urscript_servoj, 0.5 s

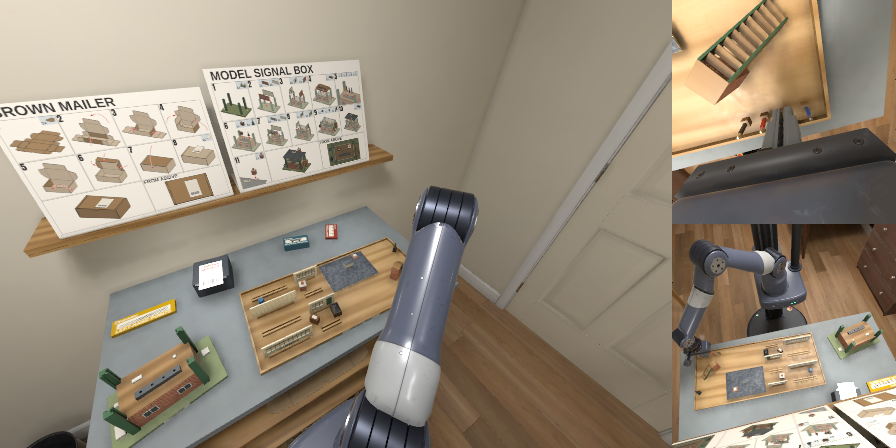R joints 54 58 69 0 53 -52, 377 -441 37, 0 0 -100, -3 -100 0, 4. Torso joints 516. Base. Camera 16 109 755, 68 -39 -62, -50 -87 0
servoj([0.9473, 1.0160, 1.2093, -0.0013, 0.9165, -0.9130])
rq_move(247)
set_torso([0.516])
set_base([0.000, 0.000, 0.0000])

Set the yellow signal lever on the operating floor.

servoj([0.9410, 0.9420, 1.2234, -0.0012, 0.9764, -0.9067])
rq_move(255)
set_base([0.000, 0.000, 0.0001])
